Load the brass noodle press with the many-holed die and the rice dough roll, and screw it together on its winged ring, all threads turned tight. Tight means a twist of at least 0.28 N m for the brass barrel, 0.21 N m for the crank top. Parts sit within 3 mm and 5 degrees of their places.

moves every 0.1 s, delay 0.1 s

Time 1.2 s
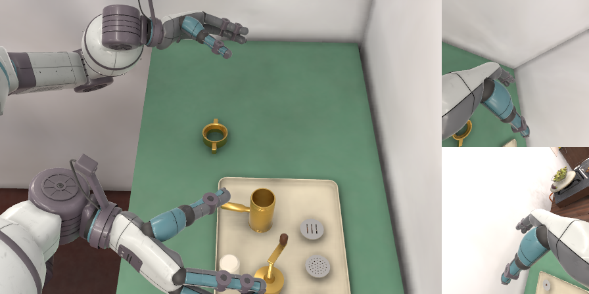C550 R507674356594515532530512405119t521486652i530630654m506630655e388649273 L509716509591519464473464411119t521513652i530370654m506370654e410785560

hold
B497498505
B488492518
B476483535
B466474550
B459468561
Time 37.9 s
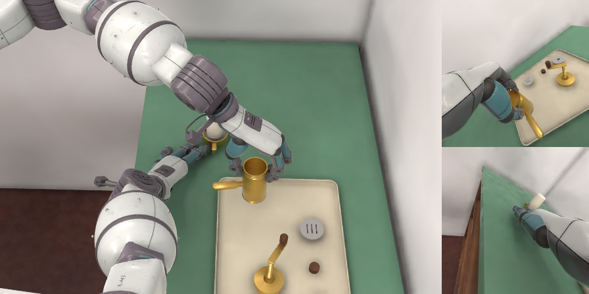C550 R475790458511598516552480583036t573628592i537678619m506690625e467690325 L519743442501600500400501504043t521477653i530413655m505413654e407690521

L490491527501481501500
Rm498492508 L490490528500481501500
Re500495503 L490491527500480501500e491487507
Rm498492509 L490491527501480500500e492486505
Rm498492509 L490491526501481500500e493487504
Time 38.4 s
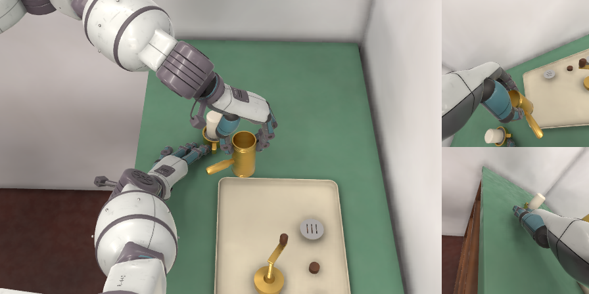C550 R475790458511598516552480583036t573628592i537678619m506690625e467690325 L515739455500600500404500472043t521477653i530413655m505413654e403686525

L490490526501481501500e493489504
L490490527500481501500e494489503
L490492527500481501500e494490503
L490491527501481501500e495491502
Rm498491509 L490491527501481501500t501470493m501510497e495492502
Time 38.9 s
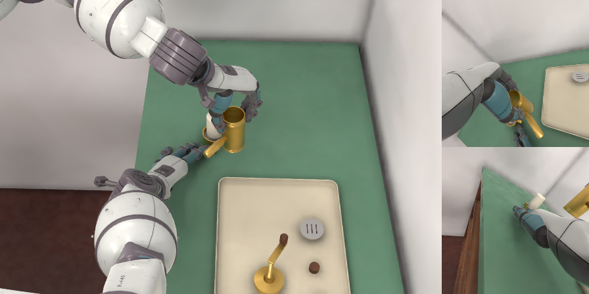C550 R475790458511598516552480583036t573628592i537678619m506690625e467690325 L508734470501600500422500438043t521477653i530413655m505413654e398680528

L490491527500481501500e495492502
L490491527500481501500e497494501
L490492527501480501500e497495501
Rm498492509 L491495525501480501500e500495498
L492498523500481501500e500495498
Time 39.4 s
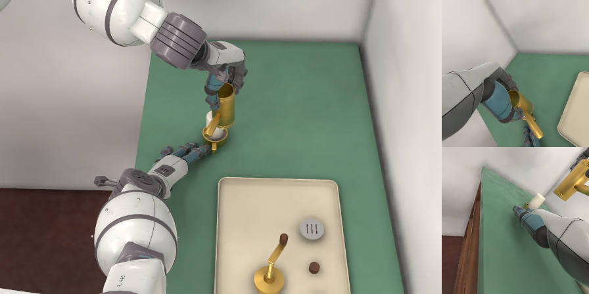C550 R475790458511598516552480583035t573628592i537678619m506690625e467690325 L504730483501600500446501416043t520477653i530413655m505413654e395677529

L493502520500481501500
L494505517500481501500
Rm498491509 L496511512500484501500
L498514508500488501500
L499511503501493501500
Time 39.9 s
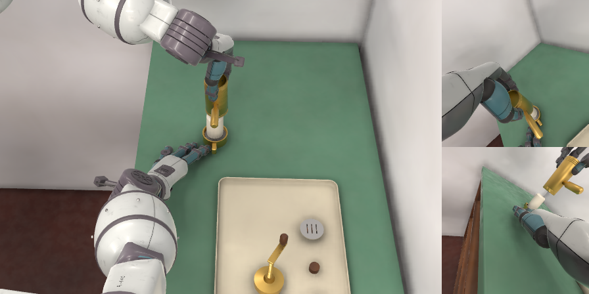C550 R475790458511598517552480583035t573628592i537678619m506690626e467690325 L500734493500600500477500403043t520477653i530413655m505413654e397679529

L500504501
hold
hold
L499508501
L497518502499500501500e498505504
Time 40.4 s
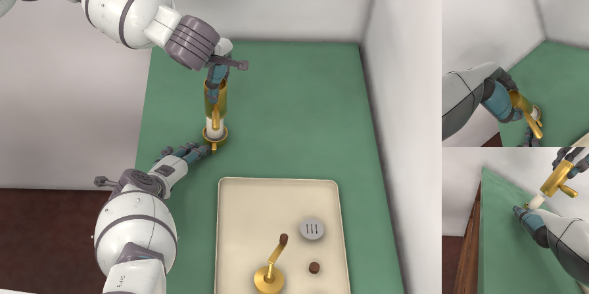C550 R475790458511598517552480583035t573628592i537678619m506689626e467690325 L500736493500600501479501402043t520477653i530413655m505413654e398680528

L498526502
L499526501499500500500
L500524500
L500521500
Rm498492509 L501516499499500500500
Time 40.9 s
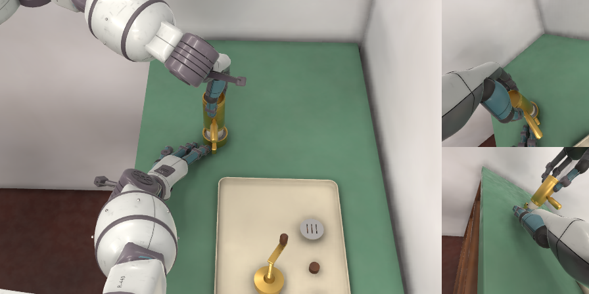C550 R475790458511598517552480583035t573628592i537678619m506689626e467690325 L499749494499600500479500402043t520477653i530413655m505413654e398686530

L500512499
L500505500
hold
hold
L502501499t503470493e501497498
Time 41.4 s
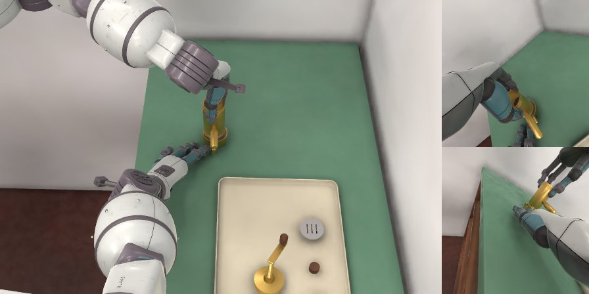C550 R475790458511598517552480583036t573628592i537678619m506690626e466690324 L499753493500600499479499402043t520477653i530413655m505413654e398688531

L502503498
Rm498492508 L502504499
L501507500
L501507500
L500508500500504500500
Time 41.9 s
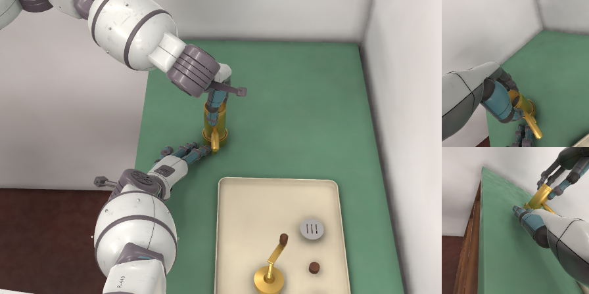C550 R475790458511598517552480583035t573628592i537678619m506690626e467690325 L499754493500600499479499402043t521477653i530413655m505413654e399688530

L500508500500523500500e485500516
L501508499500543501500e470501530
L500508499500554501500e463506536
L500508500499555500500e459509537
L500508500499552500500e463513532
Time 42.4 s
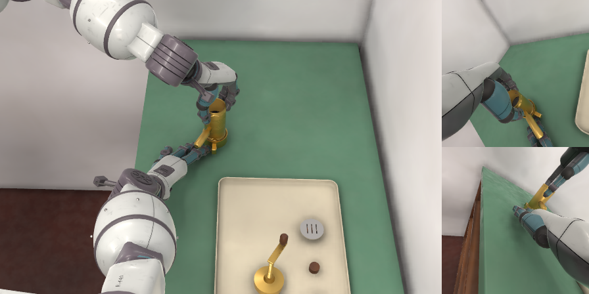C550 R475790458511598516552480583036t573628592i537678619m506690626e467690325 L499755492498600500420499440043t521477653i530414655m505413654e385689543

L500508500499548499500e469507525
L500508501499544499500e475509519
L500508501499540500500e481513515
L501508501498537500500e489516510
Rm499492508 L501508501498536500500
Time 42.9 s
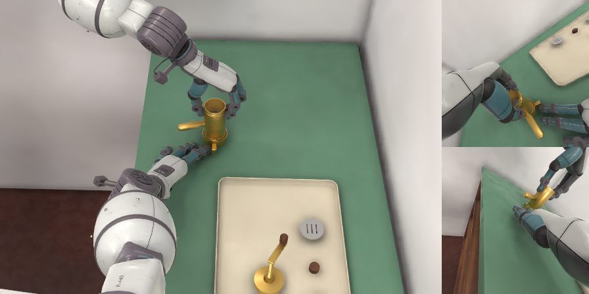C550 R475790458511598516552480583035t573628592i537678619m506689626e467690325 L499755492499600501401498513043t522477653i530414655m505413654e374693551

L501508502499535500500
Rm500493508 L501508502499535500500
L501508501499536500500e511542497
L501508501499539501500e519557490
L501508502500542501500e528558481
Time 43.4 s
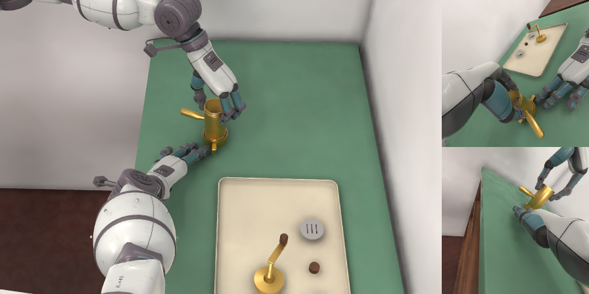C550 R475790458511598516552480583035t573628592i537678619m506690626e467690325 L498755492500600501430499571043t522477653i530414655m505414654e378710550

Rm499493507 L502508502499532501500e523542481
Rm499493507 L502508501499516501500e514521488
Rm499493507
hold
Lt501471493i500518495
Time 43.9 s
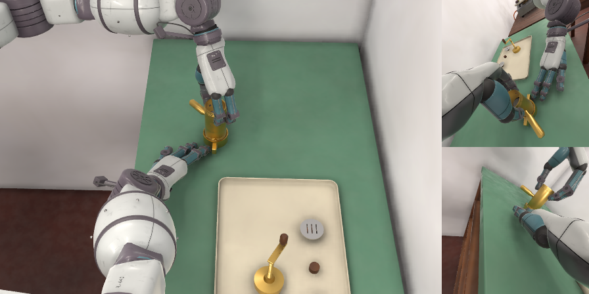C550 R475790458511598516552480583035t573628592i537678619m506689626e467690325 L498755492500600501453499588043t523477653i530414655m505414654e385721545

L501507501t500486498i500509498m500504499
L501503501t499500500i499500500m500500501
L501502501500500500500t500501500i499499500m500499500
L501502500
L501501500t500500499i500499500m500499499
L501500501t500501500i500499500m500498500
Rm499494507 L501500501500489500500t500504500i500494500m500494500e492491507
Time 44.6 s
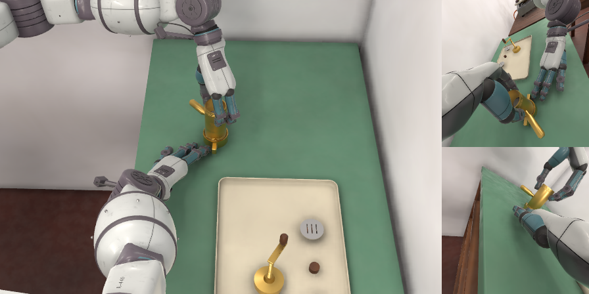C550 R475790458511598517552480583035t573628592i537678619m507689626e467690324 L499755492500600501453499588048t523480653i529411655m505412654e385720545

L501500500500473500500t499507500i500488499m500490500
L501499500500462500500m500491500e475485518
Rm498494506 L500500500500460500500t499502500i500495500
L501500500500462499500t499499500
L502501500500462499500t499498500e489480507
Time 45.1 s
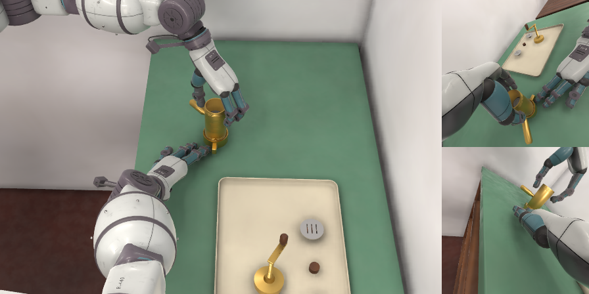C550 R475790458511598517552480583035t573628592i537678619m506689626e466690324 L499755492498600501414497552066t522486653i530399654m505401654e376713552

L501500500500462499500e495476503
L501499500500462499500t500499500
L501501500500461499500
L502501501500458499500e516489489
L501500501501455499500
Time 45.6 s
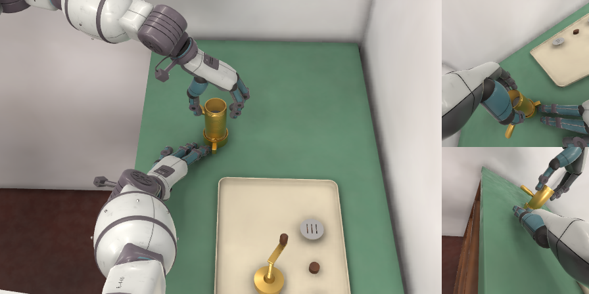C550 R475790458511598517552480583035t573628592i537678619m506689626e467690324 L499755492498600499400498492064t521484653i530400655m505401654e376706552

L501500500501451500500e532488476
L501501500501447501500
Rm499494506 L501500500501444501500e543493463
L501502500502443501500e542487459
L500501500502443501500e539469455
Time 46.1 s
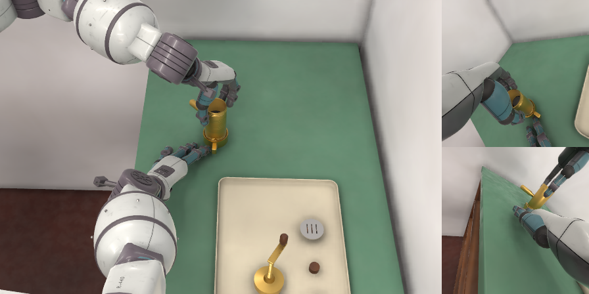C550 R475790458511598517552480583035t573628592i537678619m506689626e467690325 L499755493500600497455497411064t521484653i530400655m505401654e396700536

L500500500502444502500e536455450
Rm499494507 L500499500502444502500
L500499500501443502500
Re500495505 L499503501500443502500e526458443
R500503500498500502500 L500499501501444501500e523456444
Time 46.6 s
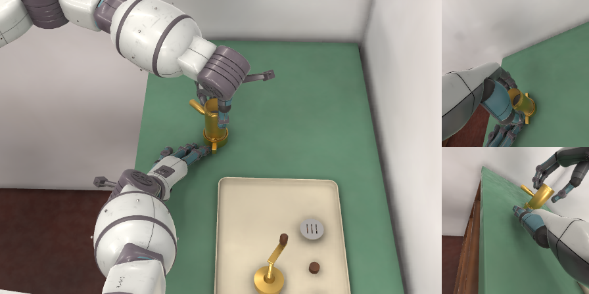C550 R475790458511598516552480583036t573628592i537678619m506690625e466690324 L499756493500600498552498415064t521484653i530400655m505401654e411686512

L500493500502455500500e516477460
L501495500501478501500e508497482
Le503502495
L500502501
L500500499500500500500
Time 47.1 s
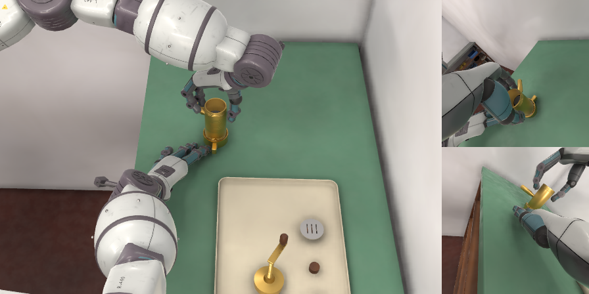C550 R475790458511598517552480583035t573628592i537678619m506690626e466690324 L499755493500600500586499450064t521484653i530400655m505401654e415680502

L500501500t500496500i500504500m500504500
L499502503t500495500i500505500m500505500
L499502504t500495500i500505500
R499504499 Lt500496500i500505500m500505500
Lt500501500i500505500m500505500
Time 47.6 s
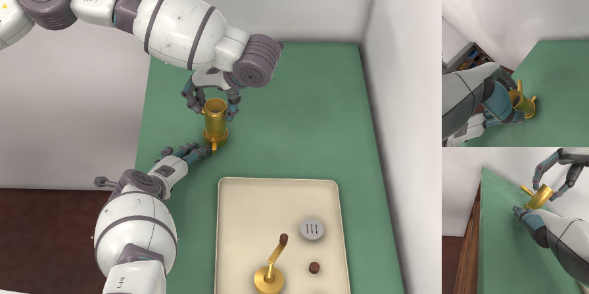C550 R475790458511598517552480583035t573628592i537678619m506689626e466690324 L498755494501600500586499450056t521481653i530405655m505405654e415680503

Li500505500m500505500
Rm499494506 Li500505500m500505500
Li500505500m500505500
Li500505500m500504500
Li500501500m500505500
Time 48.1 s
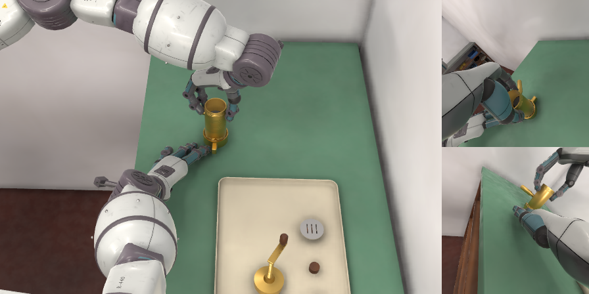C550 R475790458511598517552480583035t573628592i537678619m506690625e466690324 L498755494500600500586499450049t521483653i529413655m505414654e415680503

L501503500t501492500i500504499m500501500
L501506500t502481498i500511498m501504499
Rm500494507 L501507500500513500500t502471495i500517495m501507497
L502506501500533500500t502470494i500518495m501508497e489483510
L502505501500547500500t502470494i500520495m500510497e483477517
L502505501500552500500e478476523
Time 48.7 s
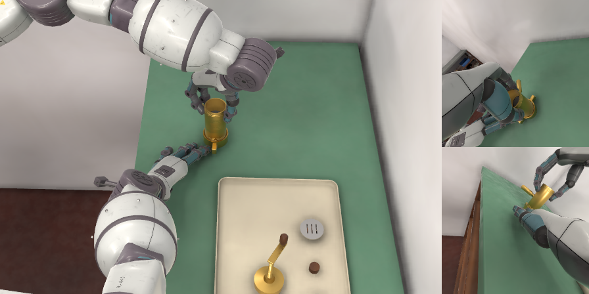C550 R475790458511598517552480583036t573628592i537678619m506690626e466690324 L498756494501600499567499426044t521479653i530414654m506415654e411675507

L502505501500552500500e474479528
L501505500500552500500e470480531
L501505500500552500500e469498541
L501505500500552500500e467508546
L501505500500552499500e464508545
